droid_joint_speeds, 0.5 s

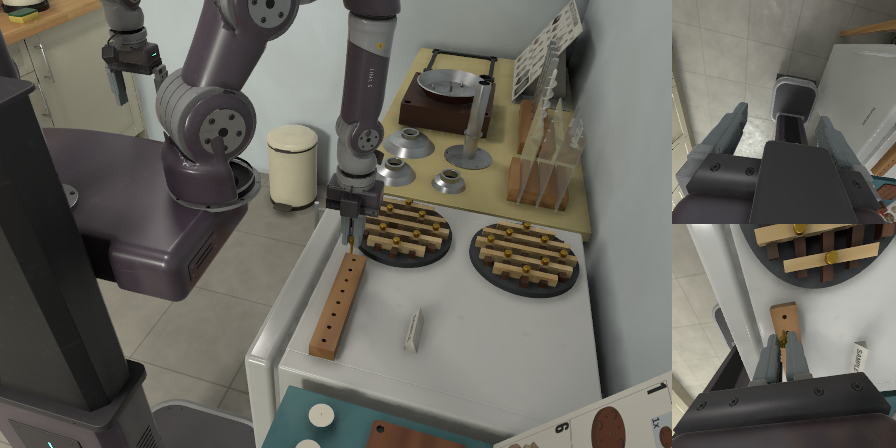R joints 41 28 34 122 11 -3 127, 246 -355 95, -1 0 -100, 0 -100 0, 12. L joints -7 12 25 111 0 32 7, 387 147 231, 0 0 -100, 0 -100 0, 94. Torso joints 833. Base. Camera -475 -504 704, 76 19 -62, 27 -96 3

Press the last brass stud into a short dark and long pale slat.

[-0.20, 0.64, -1.01, 0.32, 0.23, 0.04, -0.02, 1.00, 0.00, -0.04, 0.08, -0.05, 0.00, 0.01, 0.00, 0.00, 0.002, 0.000, 0.000, 0.000]
